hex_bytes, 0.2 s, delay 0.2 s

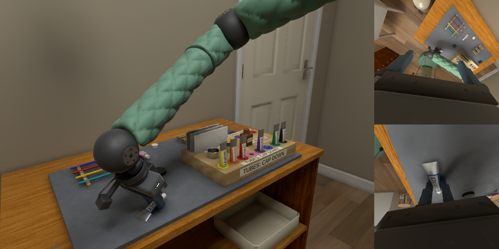R -92 375 523, 26 87 41, -84 0 55, 22. L -305 -221 533, 0 100 0, 45 0 89, 110. Camera 403, -1 31 95, 100 3 0

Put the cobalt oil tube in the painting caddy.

7787FB722800800800D2E804800803800800800000
